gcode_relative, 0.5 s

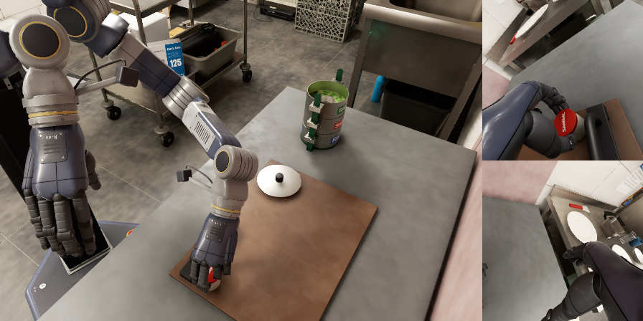R 494 30 315, 0 0 -100, 88 -48 0, 96, tips 15 -12 123, 21 106 124, 4 106 125, -13 107 122, -28 104 102. L 550 181 51, 6 -9 -99, -53 84 -11, 39, tips 15 -20 124, 24 -73 125, 6 -74 125, -10 -40 63, -21 -39 57. Base. Camera 890 1 738, -56 44 -70, 62 78 -1

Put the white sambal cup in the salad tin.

T2 G91 G1 X-1.8 Y5.6 Z97.0 A0.0 B0.0 C1.0 S24.2
T2 M100 (thumb) -0.6 -1.7 -0.2
T2 M100 (index) 0.1 1.0 -0.1
T2 M100 (middle) 0.0 0.9 -0.6
T2 M100 (ring) 0.2 -0.4 -4.2
T2 M100 (little) -0.5 -0.3 -2.4
